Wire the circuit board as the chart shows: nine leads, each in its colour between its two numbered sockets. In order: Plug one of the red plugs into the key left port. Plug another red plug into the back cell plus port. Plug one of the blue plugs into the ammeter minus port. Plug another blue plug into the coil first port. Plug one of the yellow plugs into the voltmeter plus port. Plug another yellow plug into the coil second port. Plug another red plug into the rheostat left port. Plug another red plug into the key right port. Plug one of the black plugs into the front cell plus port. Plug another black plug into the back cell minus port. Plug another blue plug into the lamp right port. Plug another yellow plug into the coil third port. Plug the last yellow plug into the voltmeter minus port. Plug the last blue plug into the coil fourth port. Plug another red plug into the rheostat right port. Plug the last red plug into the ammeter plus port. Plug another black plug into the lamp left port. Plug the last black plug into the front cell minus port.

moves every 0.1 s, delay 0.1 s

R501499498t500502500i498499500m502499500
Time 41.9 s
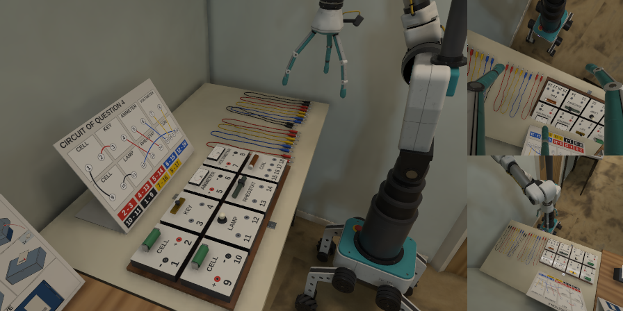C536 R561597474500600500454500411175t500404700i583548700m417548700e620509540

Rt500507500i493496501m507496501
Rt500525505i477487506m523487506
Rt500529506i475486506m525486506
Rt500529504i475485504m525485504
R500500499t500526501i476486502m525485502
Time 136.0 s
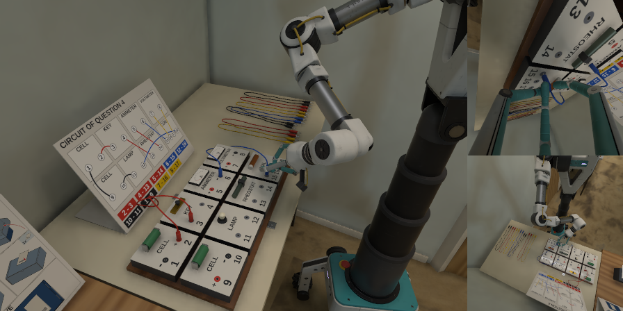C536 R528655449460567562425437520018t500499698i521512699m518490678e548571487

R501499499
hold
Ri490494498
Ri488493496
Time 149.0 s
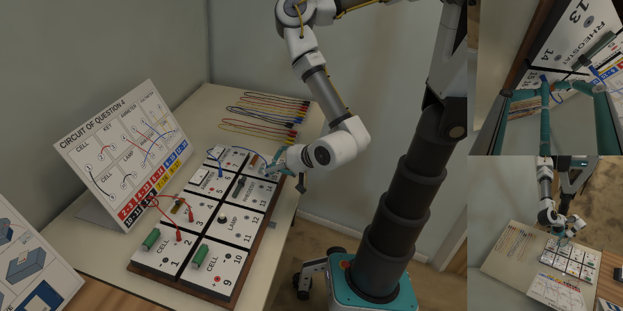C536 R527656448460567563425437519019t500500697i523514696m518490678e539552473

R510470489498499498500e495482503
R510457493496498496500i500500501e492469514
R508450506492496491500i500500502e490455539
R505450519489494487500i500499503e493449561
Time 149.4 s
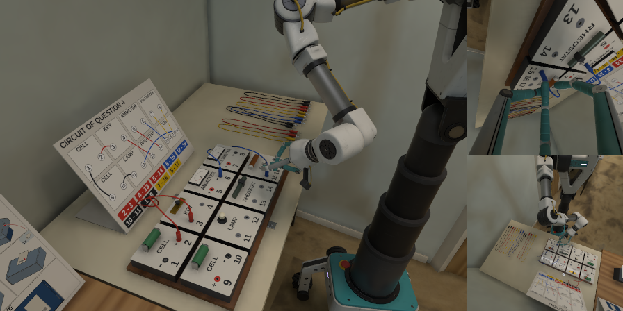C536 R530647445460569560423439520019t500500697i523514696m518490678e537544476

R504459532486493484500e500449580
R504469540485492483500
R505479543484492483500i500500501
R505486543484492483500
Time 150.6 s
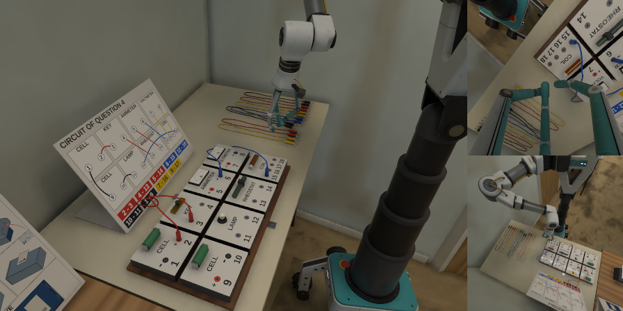C536 R536635479500600509401498512019t500500697i524513700m518490678e568522550

R501511536484492483500
R501513536484492483500
R502516535484492483500e515506512
R502518535484492483500
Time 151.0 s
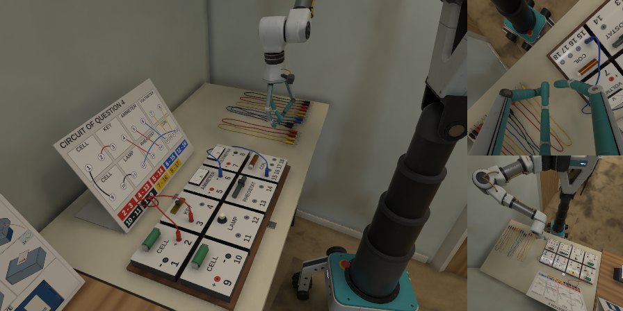C536 R537639489518598492402518502019t500500697i524513700m518490678e577523556

R501521534484492483500
R501524533484492483500
R501529532484491483500
R502532533484491483500
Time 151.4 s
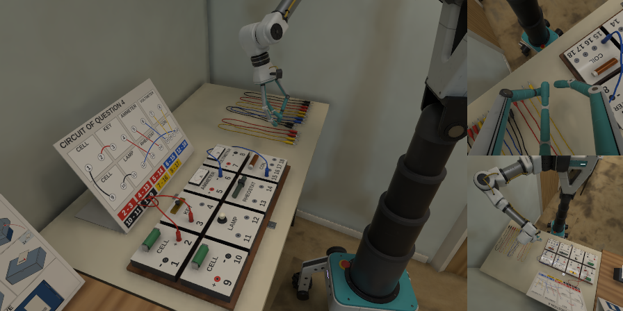C536 R539646500537590477407536489019t500500697i524513700m518490678e576529555

R502536534484491483500
R503538535484492484500
R505540532487494487500e476549467
R507540527491495491500
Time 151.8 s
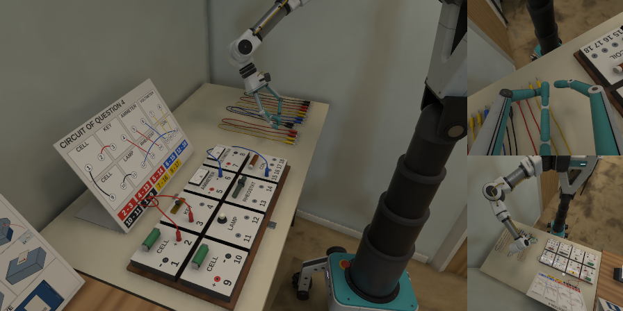C536 R540657510556576466417549473019t500500697i524513700m518490678e569543548

R508535519495497495500
R509529510
R507518504
R505509501
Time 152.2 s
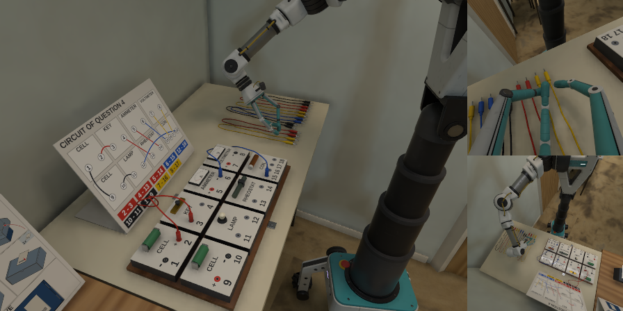C536 R543667516562570463421552467019t500500697i524513700m518490678e566553541

hold
R502500499
hold
hold
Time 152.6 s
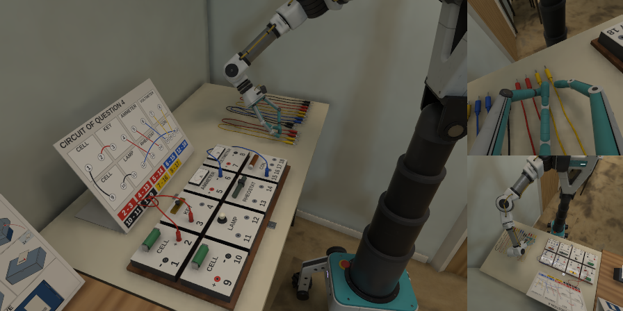C536 R544669517561570463421552467019t500500697i524513700m518490678e566554541

R507501493501500500500
R514504488502500499500
R520508484
R522510484503501499500
R519511487
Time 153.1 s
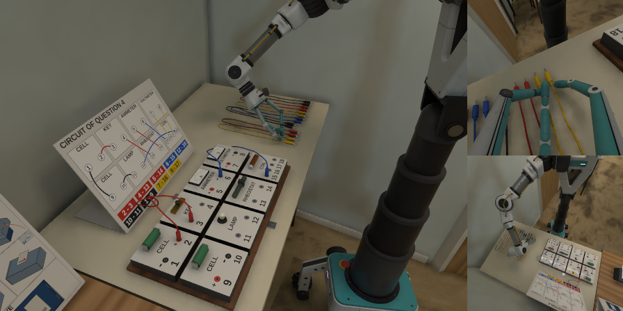C536 R547671514562570465422553468019t500500697i524513700m518490678e568554543

R514509490
R508506494e499503498
hold
hold
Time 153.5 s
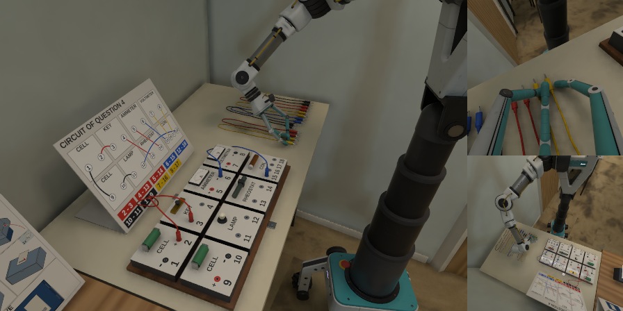C536 R552674511562570465422554469019t500499697i524513700m518490678e568554543

hold
hold
Ri491495500
Rt500499500i485491495
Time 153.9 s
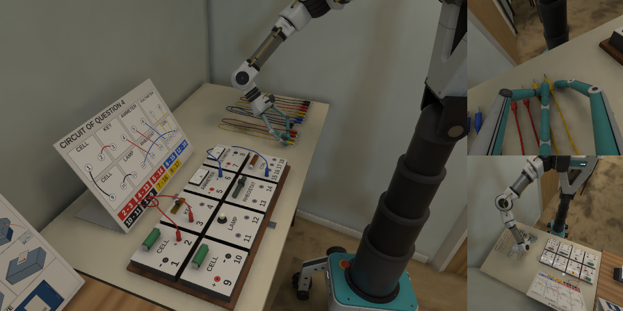C536 R552674511562570465422554470018t500499697i522512700m518490678e568554543

Ri485492495
Ri484493495
Ri484494495
Rt500504499i484494494
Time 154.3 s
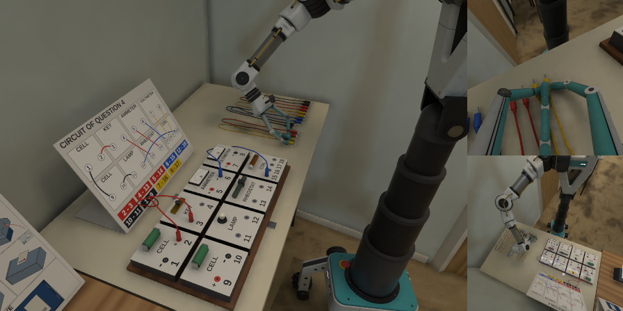C536 R552674511562570465422554469016t500495698i516508698m518490678e568554543

Rt500507498
Rt500511497
Rt500513496
Rt500514495i485494495
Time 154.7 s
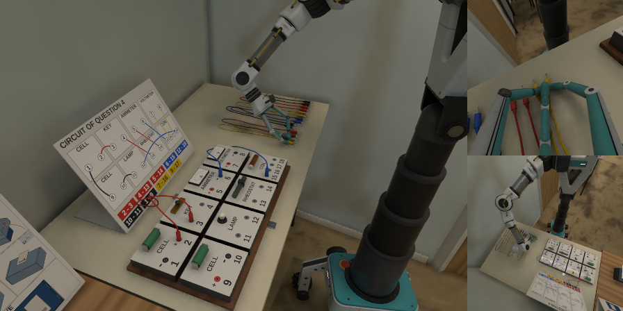C536 R552674511562570465422554469015t500497699i515509697m518490678e568554543

hold
hold
R499490498
R497479496500499501500
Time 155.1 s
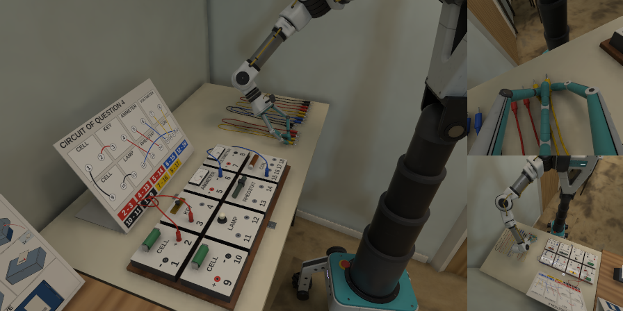C536 R552674511562570465422554469014t500500698i515511698m518490678e568554543

R491463490501498504500
R486452484503497509500e506462519
R481448479504495515500e510454522
R480449477506493519500e512453521
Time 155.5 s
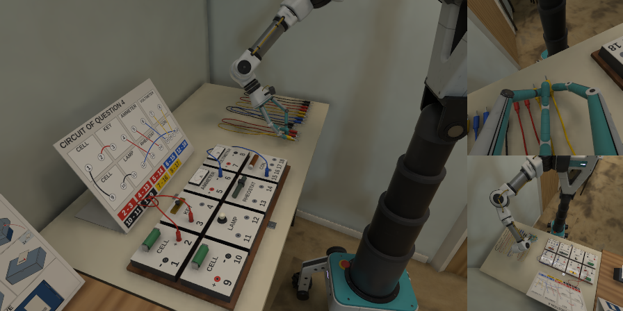C536 R547662507557576469419549468016t500502697i516512698m518490678e570543549

R481453476506492522500e515456520
R482456476506492523500e518462519
R482460476506492523500
R483464477506492523500
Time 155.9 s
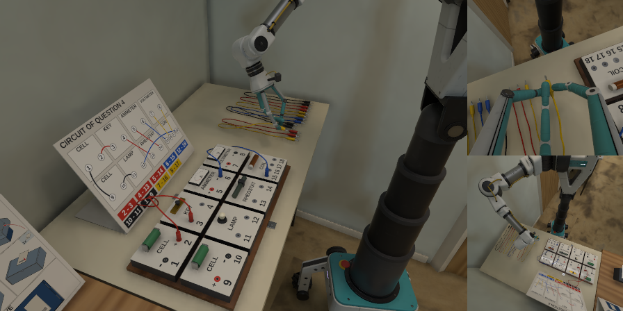C536 R540649501539590479412530463016t500502697i516512698m518490678e575530555

R482468476506492524500
R481472475506492524500
R481475475506492524500
R480478475506492524500
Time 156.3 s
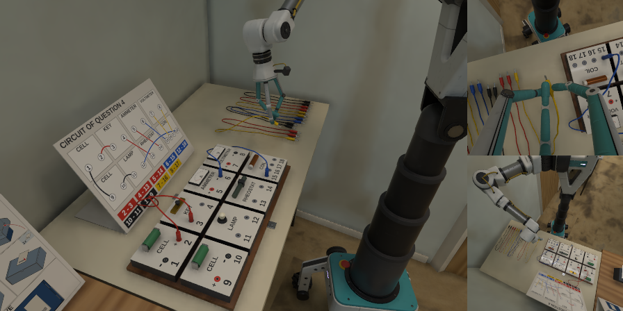C536 R532640495516598489410510457016t500502697i516512698m518490678e579524557

R479482474506492524500
R478485473506492524500e497499498
R477488472506491524500
R477491471506491524500e494515495
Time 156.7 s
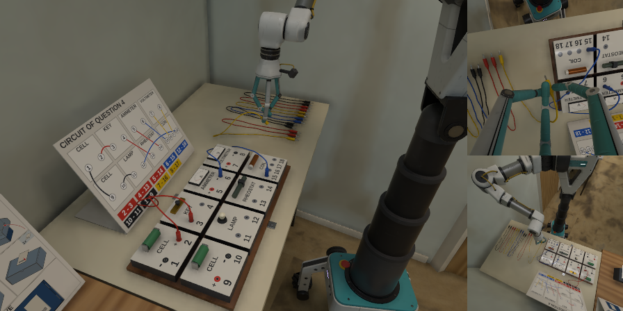C536 R523635488491600497415491449016t500502697i516512698m518490678e577523557

R476495471506491524500e495526496
R475497471506492525500
R474500471506492525500
R473501470506492525500
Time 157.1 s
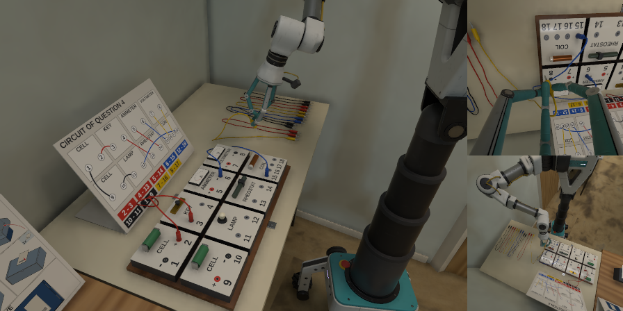C536 R513634479466594502424474440016t500502697i516512698m518490678e574531554

R472505469506491525500
R470509469506491525500
R471519469506491525500
R475530472506492524500e493554476
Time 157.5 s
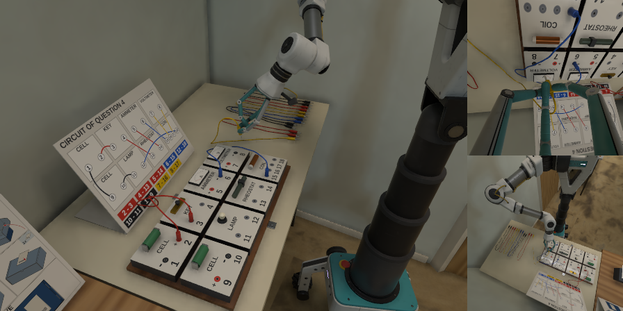C536 R501636470442582504439460431016t500502697i516512698m518490678e568542547

R483539479505494518500e499554479
R491542487503496512500e504546484
R496538493e504532489
R499530497e504521493
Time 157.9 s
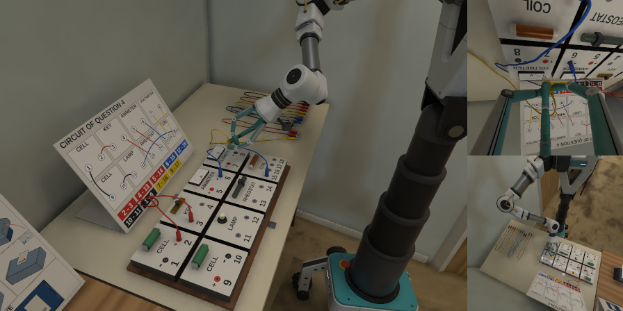C536 R496648465430571504450455426016t500502697i516512698m518490678e567557540

R500519498500499502500e503512496
hold
hold
hold
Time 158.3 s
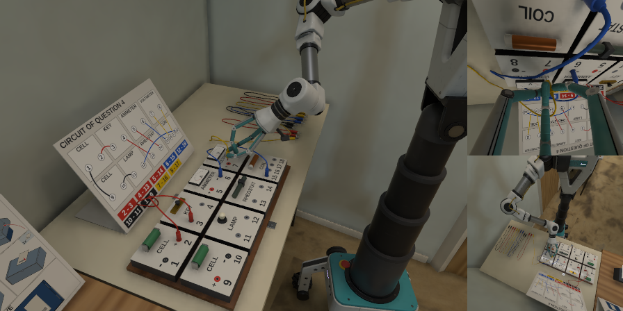C536 R495653465429570503451454426016t500502697i516512698m518490678e567560539

hold
R501501501493500499500
R501503504487500497500
R502504506484500497500
R502503505485500497500
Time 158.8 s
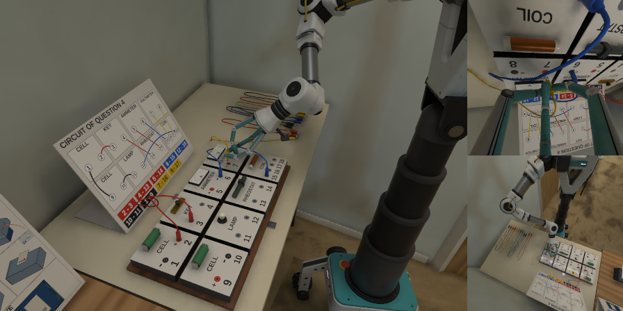C536 R496654465430571498450449430016t500502697i516512698m518490678e571560543

R501502502
R501503500495500499500
R500503499
R501503499
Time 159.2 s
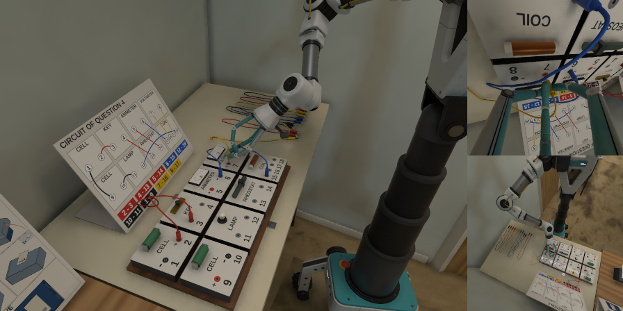C536 R496656466431572490449443435016t500502697i516512698m518490678e575560546

R501503499
R501504499
R501506499
R502508500
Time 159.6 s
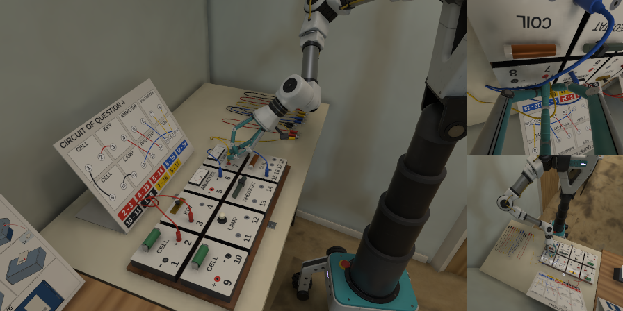C536 R496657466431572490449443436016t500502697i516513698m518490678e575561546

R502508500
R502507500
hold
R501503499
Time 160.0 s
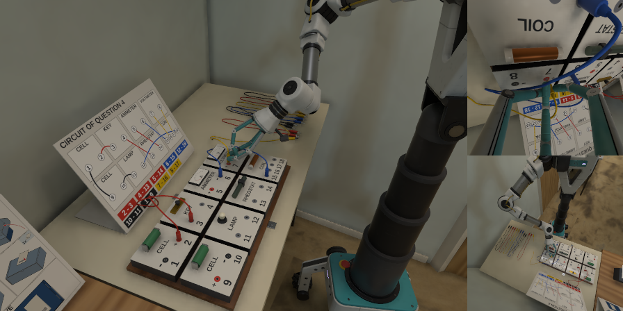C536 R496659466431572490449443436018t500504696i515515698m519491678e575562545

hold
hold
Rt500490502i503502500
Rt500488503i505503500
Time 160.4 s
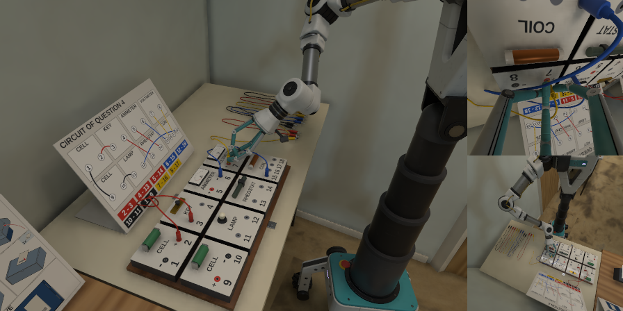C536 R496659466431572490449442436018t500504696i515515698m519491678e575562545

Rt500487503i507503500
Rt500497501i504501500
Rt500504499i501497500
Rt500507499i499496501
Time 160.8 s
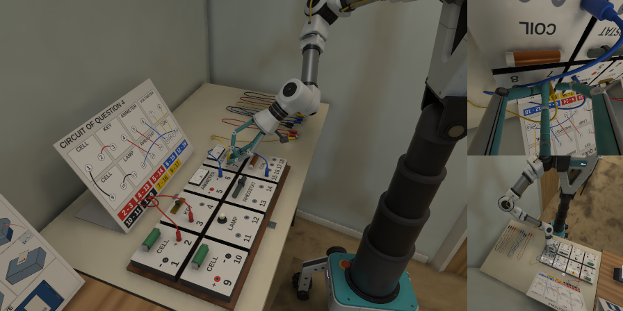C536 R496660466431572490449443436025t500492699i521518698m518490678e575562545

Rt500505499i499496501
Ri500497501
hold
hold
R500495499e499494503
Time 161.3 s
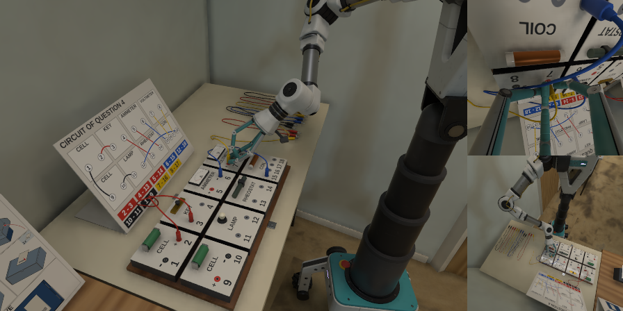C536 R496660466431572490449443436019t500498698i521512699m518490678e575562545

R499492500499500500500
R498488500
R499487499
R499488498499500500500
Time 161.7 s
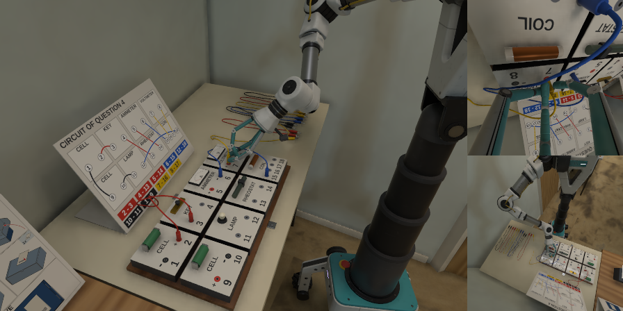C536 R496657466432572489449442436019t500498698i521512699m518490678e575560546

R499490497498500500500
R500494497
hold
hold
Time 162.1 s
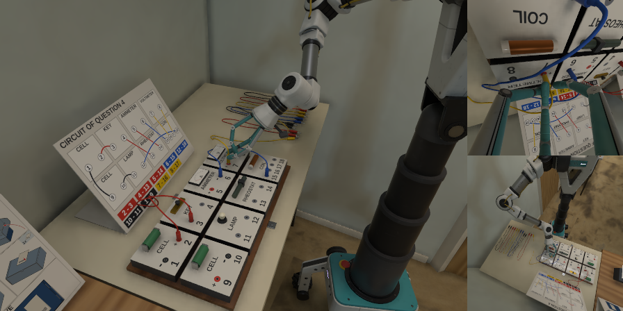C536 R495655466432572488449441437019t500498698i521512699m518490678e575559547

hold
Ri494496501
Ri488493497
Ri488493496
Ri488493496
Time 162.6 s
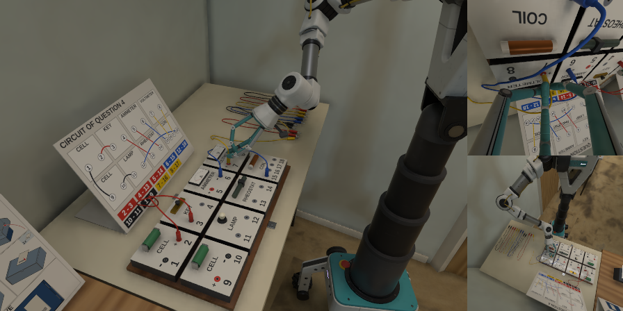C536 R495655465432572488449441437013t500498698i513508698m518490678e575559547

Rt500501500i488493496
Rt500502499
Rt500503499i489494495
Rt500504498
Rt500505498
